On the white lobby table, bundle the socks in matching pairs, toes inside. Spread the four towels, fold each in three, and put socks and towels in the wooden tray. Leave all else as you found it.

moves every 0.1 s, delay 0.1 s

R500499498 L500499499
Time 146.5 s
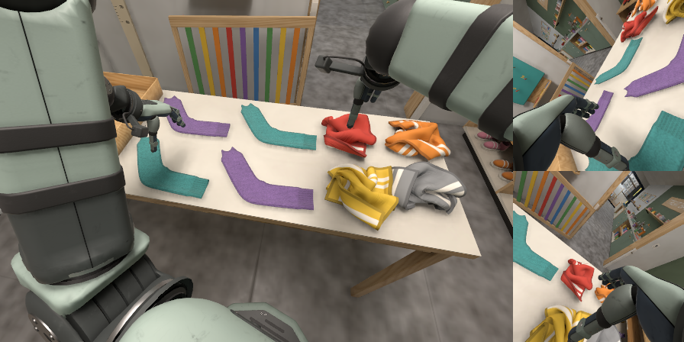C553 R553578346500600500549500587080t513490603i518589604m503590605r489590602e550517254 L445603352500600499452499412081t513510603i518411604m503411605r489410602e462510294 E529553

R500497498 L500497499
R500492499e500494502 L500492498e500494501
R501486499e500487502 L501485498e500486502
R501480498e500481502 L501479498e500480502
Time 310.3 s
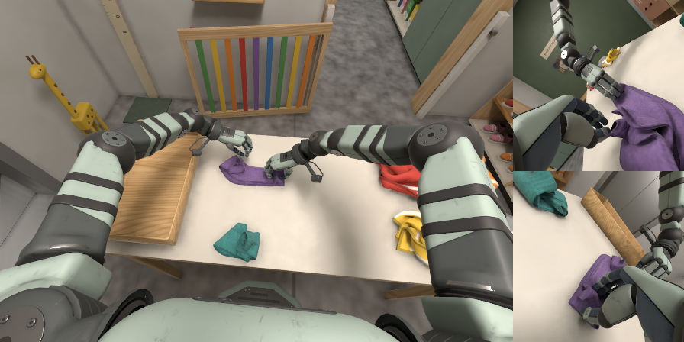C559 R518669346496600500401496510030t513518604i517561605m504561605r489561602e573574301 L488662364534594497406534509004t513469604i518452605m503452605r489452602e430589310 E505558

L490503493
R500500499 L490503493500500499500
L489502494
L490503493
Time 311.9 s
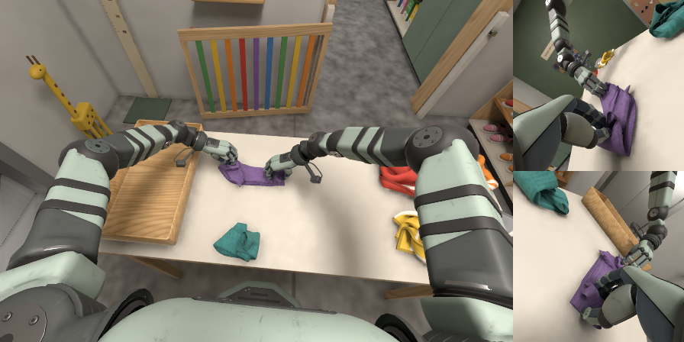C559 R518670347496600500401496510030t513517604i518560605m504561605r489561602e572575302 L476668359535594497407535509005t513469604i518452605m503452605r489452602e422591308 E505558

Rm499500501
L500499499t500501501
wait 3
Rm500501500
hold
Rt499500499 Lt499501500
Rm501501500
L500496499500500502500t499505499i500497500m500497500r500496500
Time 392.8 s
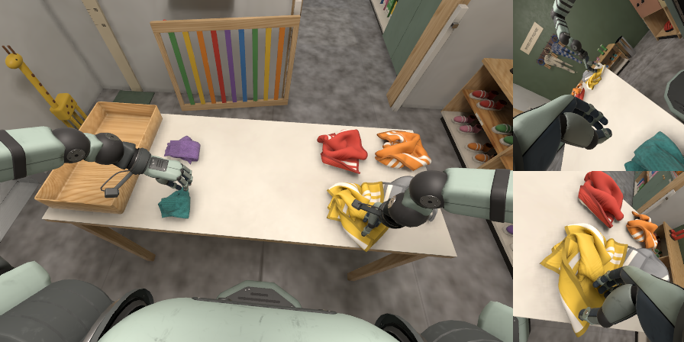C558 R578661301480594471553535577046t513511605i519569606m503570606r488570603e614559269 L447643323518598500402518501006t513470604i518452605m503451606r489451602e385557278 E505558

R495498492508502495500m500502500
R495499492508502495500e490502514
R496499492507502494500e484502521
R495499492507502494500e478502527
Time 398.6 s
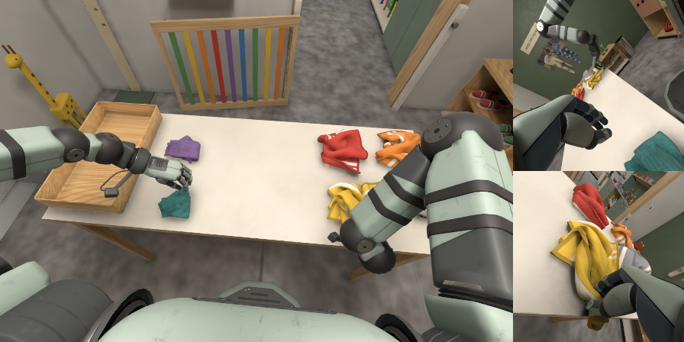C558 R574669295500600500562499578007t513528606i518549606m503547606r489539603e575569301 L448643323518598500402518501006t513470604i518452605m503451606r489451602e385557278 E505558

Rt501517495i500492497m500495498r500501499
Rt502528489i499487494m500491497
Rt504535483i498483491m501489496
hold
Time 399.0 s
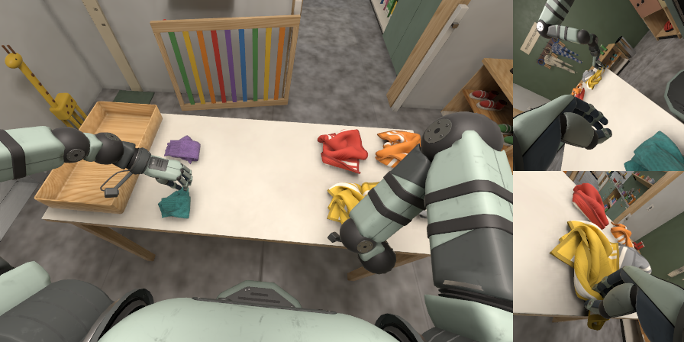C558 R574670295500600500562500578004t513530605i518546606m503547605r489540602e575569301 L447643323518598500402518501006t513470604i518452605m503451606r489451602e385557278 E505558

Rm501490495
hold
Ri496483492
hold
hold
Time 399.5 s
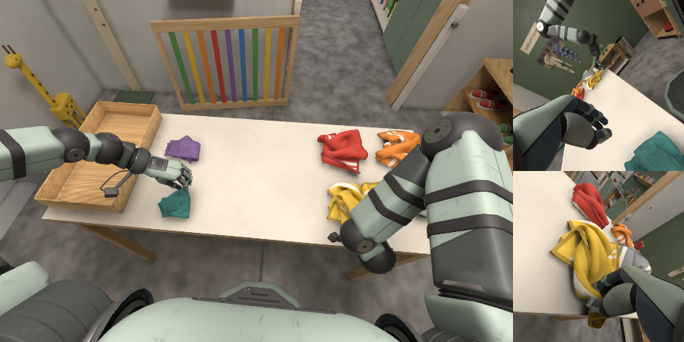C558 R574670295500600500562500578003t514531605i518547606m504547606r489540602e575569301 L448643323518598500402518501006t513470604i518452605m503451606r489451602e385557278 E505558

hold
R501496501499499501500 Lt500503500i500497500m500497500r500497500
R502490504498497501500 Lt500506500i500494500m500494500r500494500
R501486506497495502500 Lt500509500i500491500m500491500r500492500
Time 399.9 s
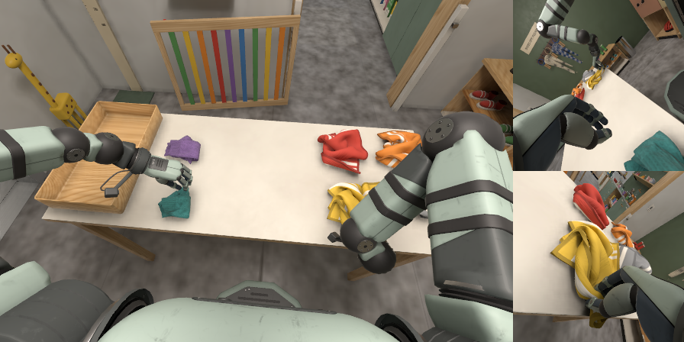C558 R574669295500600500562500579003t513531605i516547606m504546605r489540602e576567300 L448643323518598500402518501007t513470604i518451605m503451606r489451602e385557278 E505558

R501484506497495502500 Lt500511500i500489500m500489500r500489500
R501483506498495502500 Lt500512500i500488500m500489500r500488500
R501484506498495502500 Lt500512500i500488500m500489500r501489500
R500485506498495502500 Lt500512500i500489500m500489500r500488500
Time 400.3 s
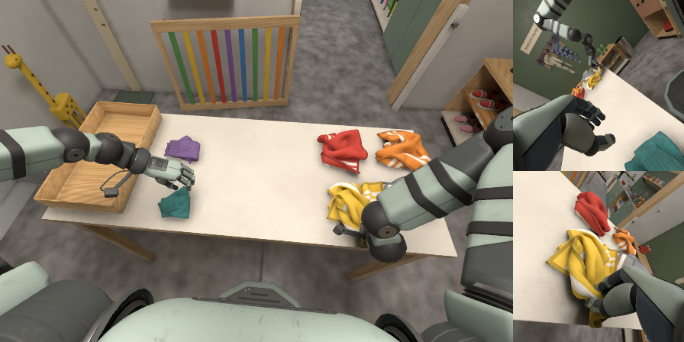C558 R574663298498600496556505583003t513531605i516547606m504546605r489540602e588556293 L447642323518598500402518501030t513481604i518439605m503439606r489439602e385557278 E505558

R500485506498495502500 L501499499r500492500
R500482510497492501500 L501497499500500499500i500496500
R498480514497489501500 L501494499500500498500
R497479516498488501500 L501492499500500498500
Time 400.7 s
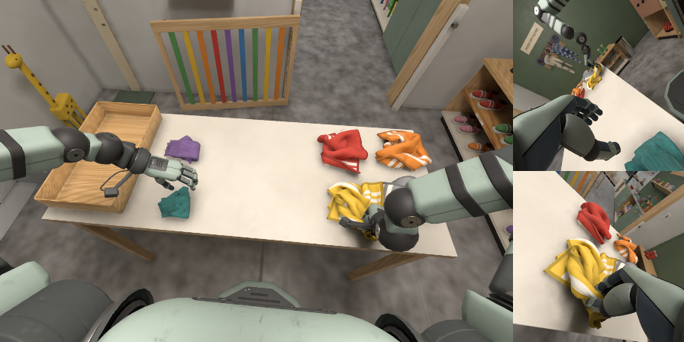C558 R574656301496600492549509587003t513531605i516547606m504546605r489540602e597547283 L448642323518598500402518501051t513493604i518429605m503429605r489428602e385557277 E505558

R497478516498488501500t503532484 L501492499500500498500
R497478517498488501500 L501493499500500498500
R497478517498488501500 L501493499500500498500
R497479516498488500500 L501493499500500498500
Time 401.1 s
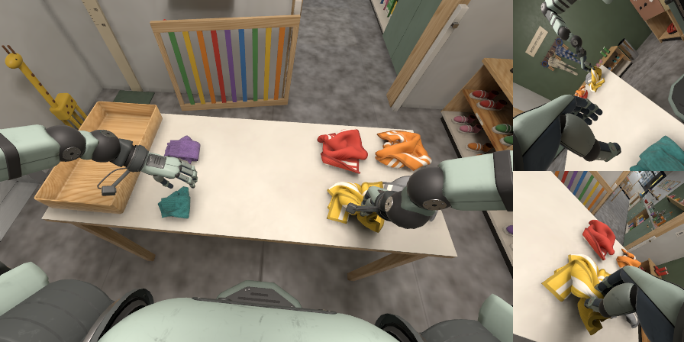C558 R573647309496599488533513594003t514531605i516547606m504546605r489540602e603541274 L448639323521598500402521501052t513493604i518428605m503428605r489428602e384557276 E505558

R497478516498488500500 L501492499500500497500
R497479516498488501500 L501493499500500497500
R496479515499488501500 L502493499500500498500
R492478512501487501500 L504493500500500497500
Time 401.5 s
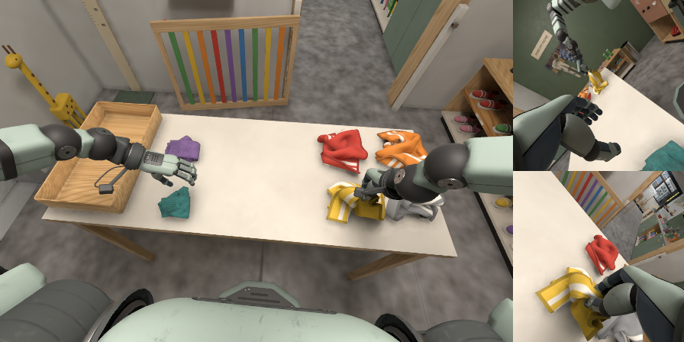C558 R572638316498599484516516597002t515531605i516547606m504545605r489540602e605536267 L448636323525597500403525501052t513493604i518428605m503428605r489428602e383557274 E505558

R487476508503487501500 L505493501500500496500
R483476506503487500500e500494493 L505494502500500496500
R482477505504486500500i500481491e500495494 L505494502500500496500
R483476506504486501500 L506494502500500496500
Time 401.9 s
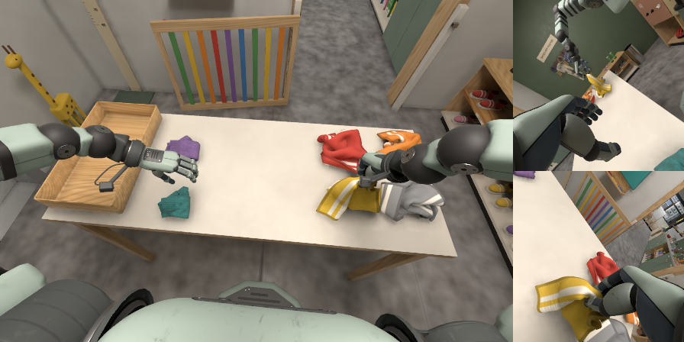C558 R565627321500599487494513599002t516532605i516548606m504545605r489540602e605532263 L451633324530595499405530501052t513493604i518428605m503428605r489428602e383558275 E505558

R484476506504487501500t501531484 L507493503501500496500
R484476506504486501500 L506493502500500496500
R484476505504486501500 L506494502500500496500
R483476505504486501500 L506494502500500496500
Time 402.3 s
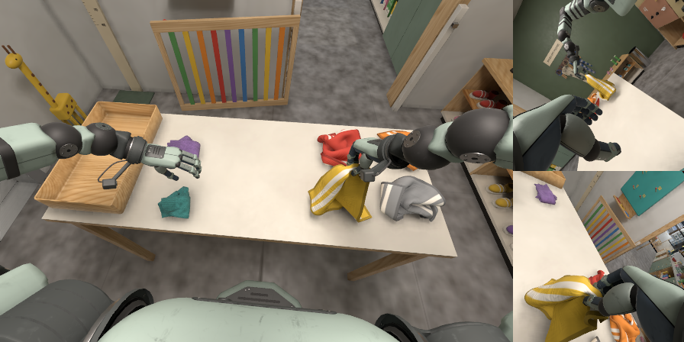C558 R558617324501600493474507596002t518532605i520548606m504545605r489540602e604529260 L453631325536593499407536501052t513493604i518428605m503428605r489428602e383559275 E505558

R483476506504486501500 L506494502500500496500
R483477506504486501500 L506494502500500496500
R483476506504487502500 L506493502500500496500
R483476504505488503500 L506494501500500496500
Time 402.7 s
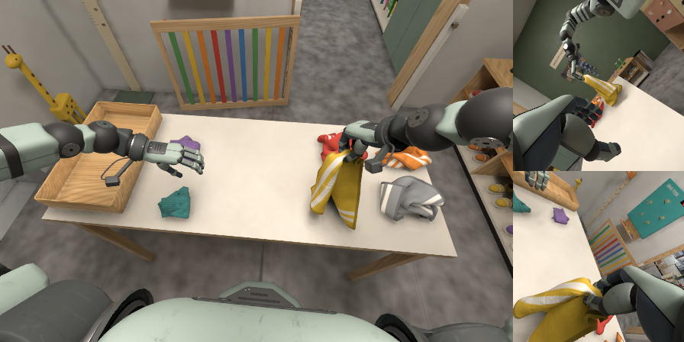C558 R552609327501600498457502590001t519532605i520548606m504545605r489540602e604527258 L456629327541591500409541501052t513493604i518428605m503428605r489428602e383559276 E505558

R483476502505490505500r500499500 L506495500500500496500
R482476501506490506500 L506495500501500496500
R482476501506490506500 L506496500500500496500
R483476502506490505500 L506496500500500496500
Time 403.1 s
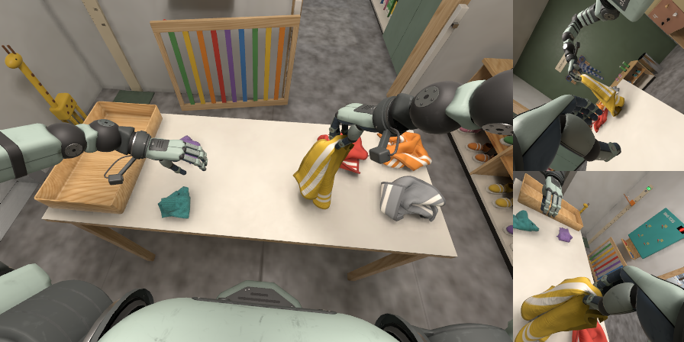C558 R544599329494600505443492582001t519533605i520548606m504545605r489539602e604527256 L458627327546589500411546501052t513493604i518428605m503428605r489428602e383561276 E505558

R482476502506490505500i496480491 L506496501500500496500
R482476502506490506500 L506496500500500496500
R482477501506491506500 L506495500500500496500
R483477502506491505500 L506495500500500496500
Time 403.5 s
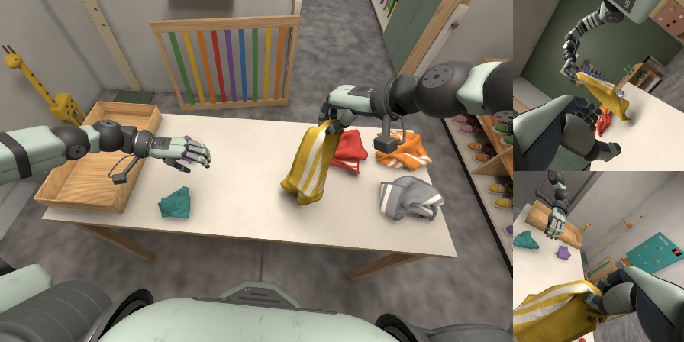C558 R536588331486598513433481572001t520533605i519549607m504544605r489539602e605527255 L461625328551586499414551501052t513493604i518428605m503428605r489428602e383562277 E505558

R482477502506490505500 L506495500500500496500
R482476502506490506500 L505496500500500497500
R483478502505491506500m500492496 L505497500500500497500
R490486500503494503500 L504497500
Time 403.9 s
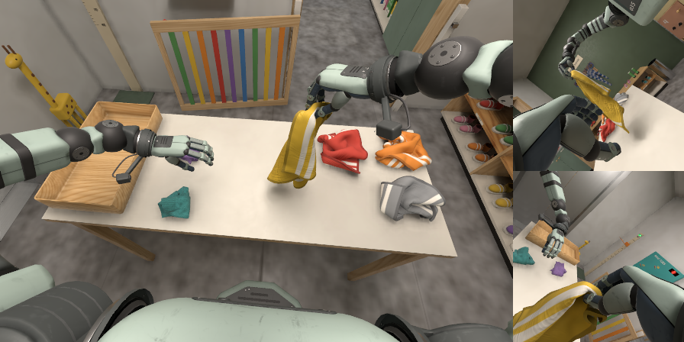C558 R527577333474595519425468558000t520534604i519549607m504544605r489539602e604527257 L464623329556583499417556501052t513493604i518428605m503428605r489428602e384563278 E505558

hold
hold
R501499499
hold
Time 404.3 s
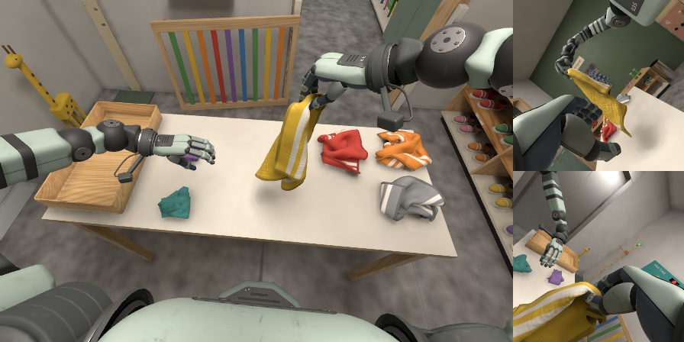C558 R525575333473594520423466555000t520534604i519550607m503544605r489539602e604527257 L464623329557582499418557501052t513493604i518428605m503428605r489428602e384564278 E505558

hold
hold
hold
hold
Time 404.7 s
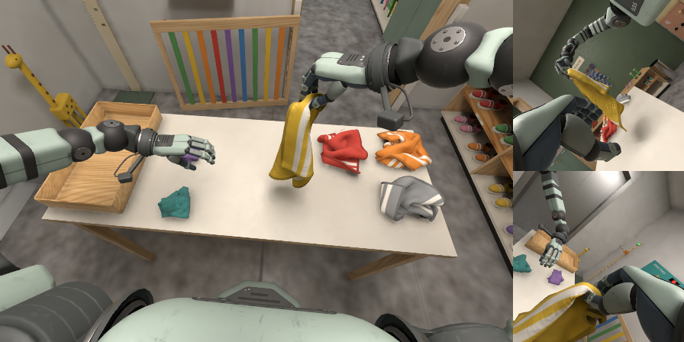C558 R525575333472594520423466555000t520534604i519549607m503544605r489539602e604527257 L464623329557582499418557501052t513493604i518428605m503428605r489428602e384564278 E505558

hold
hold
hold
hold
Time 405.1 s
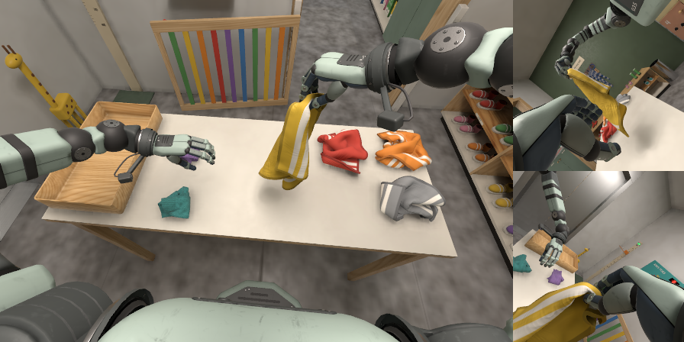C558 R525575333473594520423466555000t520534604i519550607m503544605r489539602e604527257 L464623329557582499418557501052t513493604i518428605m503428605r489428602e384564278 E505558

hold
hold
hold
hold
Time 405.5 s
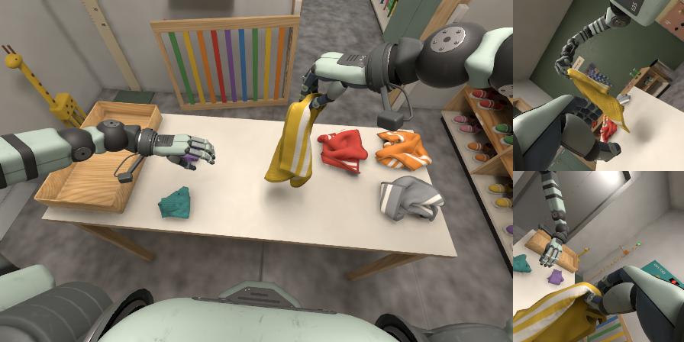C558 R525575333473594520423466555000t520534604i519549607m503544605r489539602e604527257 L464623329557582499418557501052t513493604i518428605m503428605r489428602e384564278 E505558

hold
hold
hold
hold
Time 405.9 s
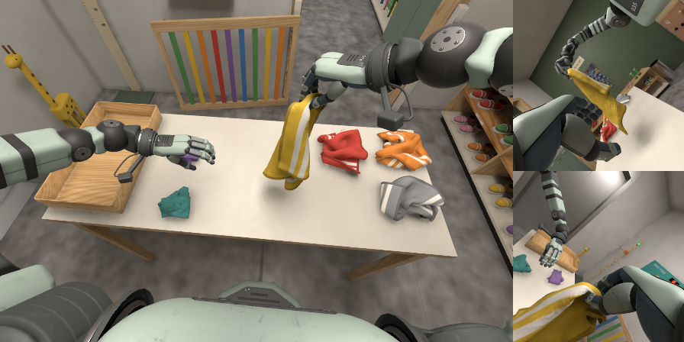C558 R525575333473594520423466555000t520534604i519550607m503544605r489539602e604527257 L464623329557582499418557501052t513493604i518428605m503428605r489428602e384564278 E505558

hold
hold
hold
hold
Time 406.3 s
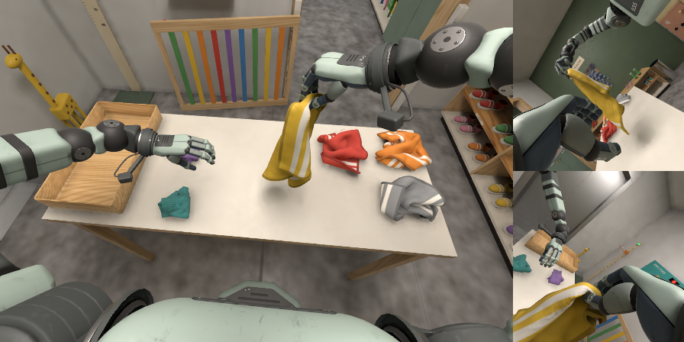C558 R525575333473594520423466555000t520534604i519550607m503544605r489539602e604527257 L464623329557582499418557501052t513493604i518428605m503428605r489428602e384564278 E505558

hold
hold
hold
hold
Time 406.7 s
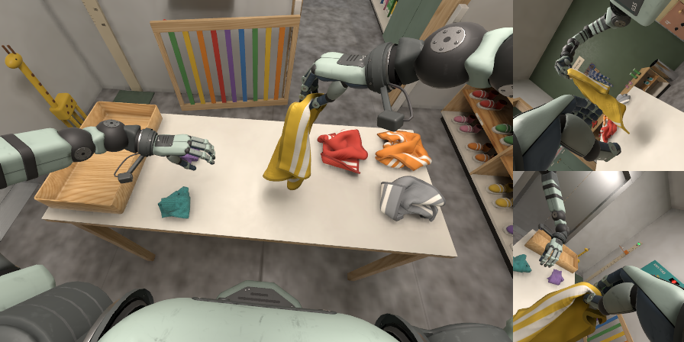C558 R525575333473594520423466555000t520534604i519550607m503544605r489539602e604527257 L464623329557582499418557501052t513493604i518428605m503428605r489428602e384564278 E505558

hold
hold
hold
hold
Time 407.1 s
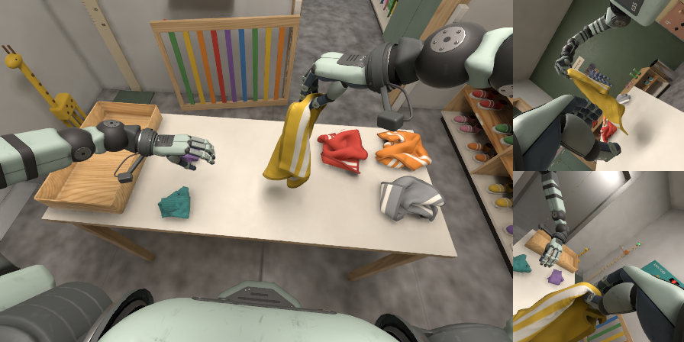C558 R525575333473594520423466555000t520534604i519550607m503544605r489539602e604527257 L464623329557582499418557501052t513493604i518428605m503428605r489428602e384564278 E505558

hold
hold
hold
hold
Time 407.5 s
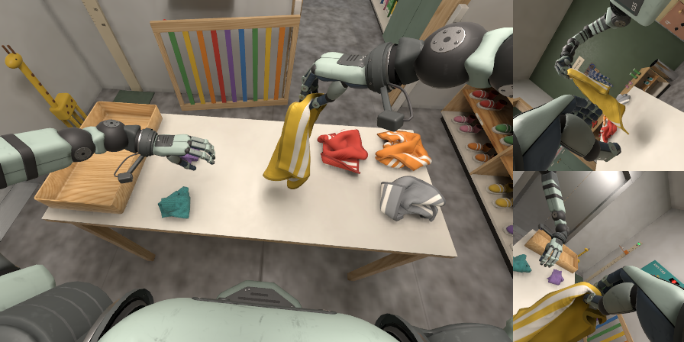C558 R525575333473594520423466555000t520534604i519549607m503544605r489539602e604527257 L464623329557582499418557501052t513493604i518428605m503428605r489428602e384564278 E505558

hold
hold
hold
hold
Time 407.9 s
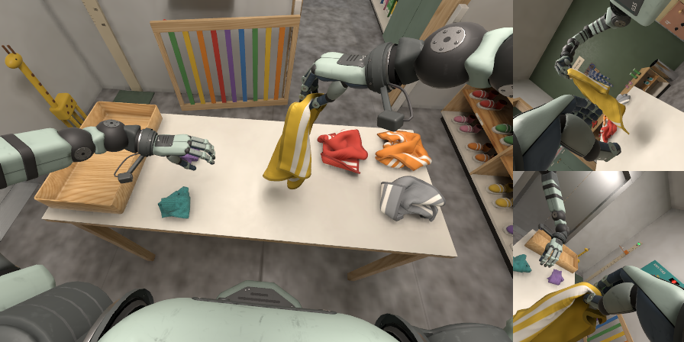C558 R525575333473594520423466555000t520534604i519550607m503544605r489539602e604527257 L464623329557582499418557501052t513493604i518428605m503428605r489428602e384564278 E505558

hold
hold
hold
hold
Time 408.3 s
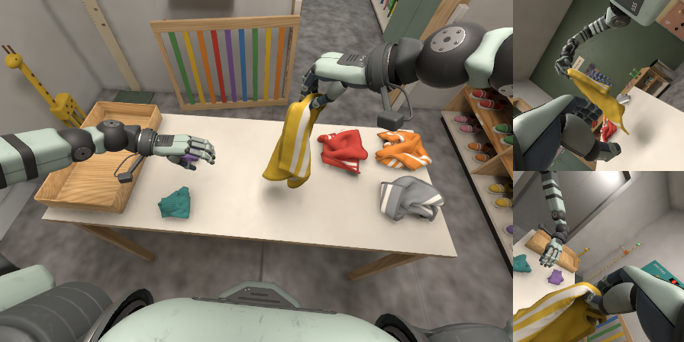C558 R525575333473594520423466555000t520534604i519549607m503544605r489539602e604527257 L464623329557582499418557501052t513493604i518428605m503428605r489428602e384564278 E505558

hold
hold
hold
hold
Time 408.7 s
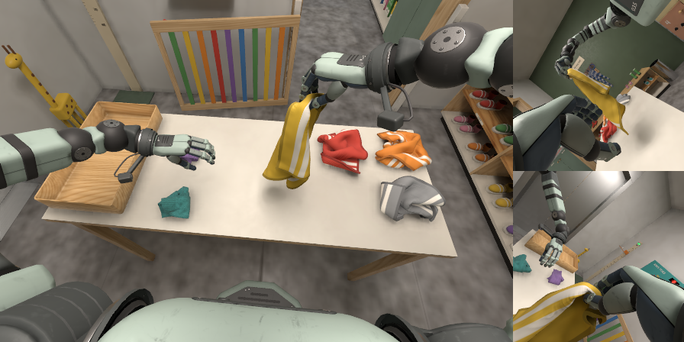C558 R525575333473594520423466555000t520534604i519549607m503544605r489539602e604527257 L464623329557582499418557501052t513493604i518428605m503428605r489428602e384564278 E505558

hold
hold
hold
hold
L507498499494498498500t500496500i500503500m500503500r500503500
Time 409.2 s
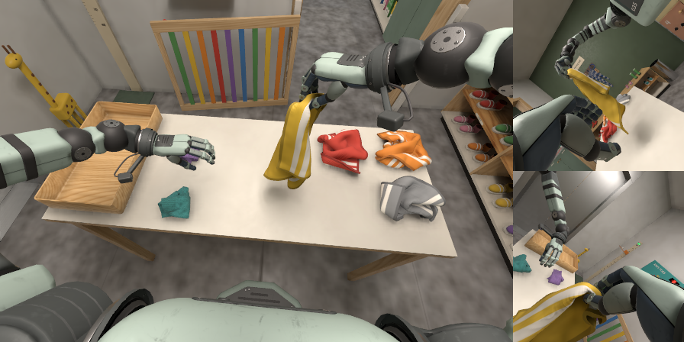C558 R525575333473594520423466555000t520534604i519549607m503544605r489539602e604527257 L464623329557582499418557501052t513493604i518428605m503428605r489428602e384564278 E505558

L513497500487495497500t500493500i500505500m500505500r500505500
L516496500484494496500i500505500m500505500r500505500
L517496500484494496500t500495500i500505500m500505500r500505500
L517496500484495496500t500494500m500502500
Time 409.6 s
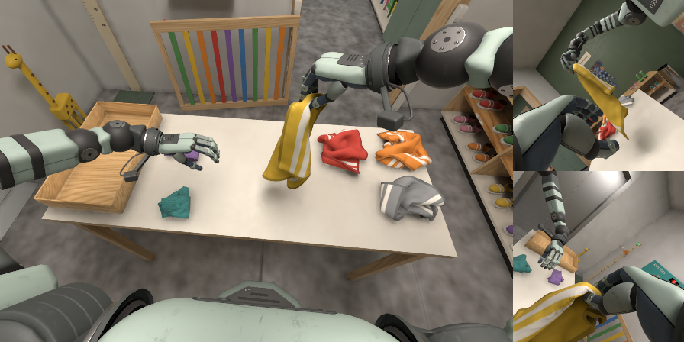C558 R525575333473594520423466555000t520534604i519549607m503544605r489539602e603527257 L469622329561578489421559485042t513487604i518433605m503433606r489432602e385566281 E505558

L516496499484495496500t500501500i500501500m500501500r500501500
L516497499483494497500t500497500i500502500m500502500r500501500
L516497499484494497500t500501500i500501500m500501500
L516497500484495496500
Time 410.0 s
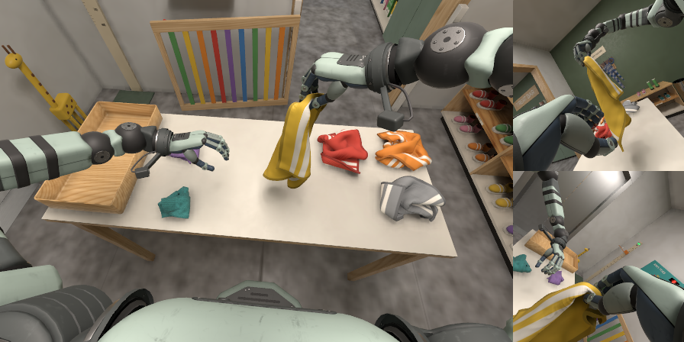C558 R525575333473594520423466555000t520534604i519549607m503544605r489539602e603527257 L476620329566571475426557464037t513485604i518436605m503435606r489435602e387568285 E505558

L516497500484495496500
L516497500484494497500
L516496499484494497500
L515497499484495496500
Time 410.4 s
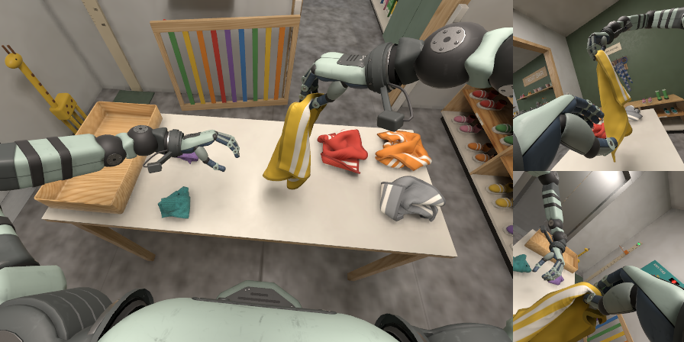C559 R525575333473594520423466555000t520534604i519549607m503544605r489539602e603527257 L483619329571562466431551448037t513485604i518436605m503436606r489435602e389570287 E505558

L515497499484495496500
L516497499484494497500e504509505
L516497499484494497500
L516497498484494496500
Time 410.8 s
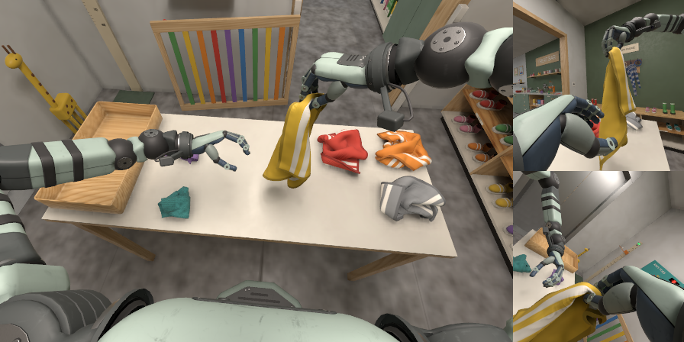C559 R525575333472594520423466555000t520534604i519549607m503544605r489539602e603527257 L490617329578547458439538430037t513485604i518436605m503436606r489435602e391574290 E505558

L515497499484495496500
L515497499484495497500
L516498499484494497500
L516497498484494496500
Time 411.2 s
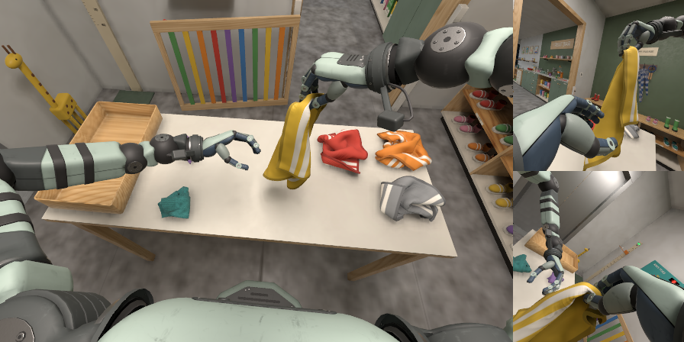C558 R525575333472594520423466555000t520534604i519549607m503544605r489539602e603527257 L496616329583534455446524419037t513485604i518436605m503436606r489435602e393576292 E505558

L516497498484495496500
L515497498484495497500
L515497498485495497500
L509499498491496498500
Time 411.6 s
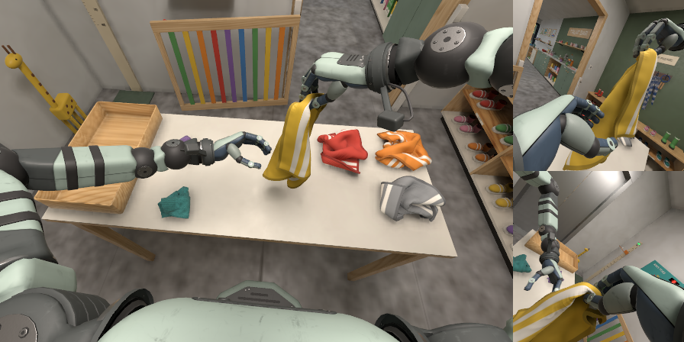C558 R525575333472594520424466555000t520534604i519549607m503544605r489539602e603527257 L504615328588518456455504411037t513485604i518436605m503436606r489435602e396579295 E505558

hold
L500499499500500500500
hold
hold
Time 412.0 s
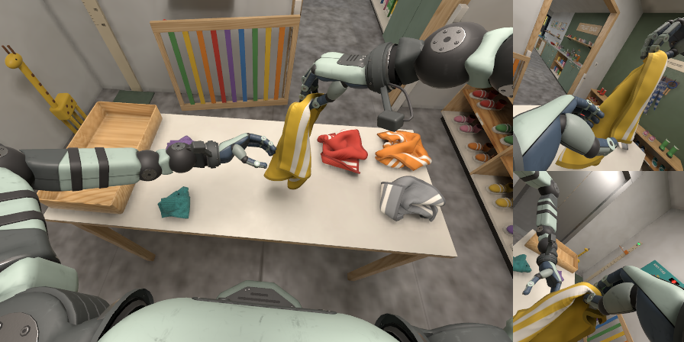C558 R525575333472594520423466555000t520534604i519549607m503544605r489539602e603527257 L505615328589514457457500410037t513485604i518436605m503436606r489435602e397579295 E505558

hold
hold
hold
hold
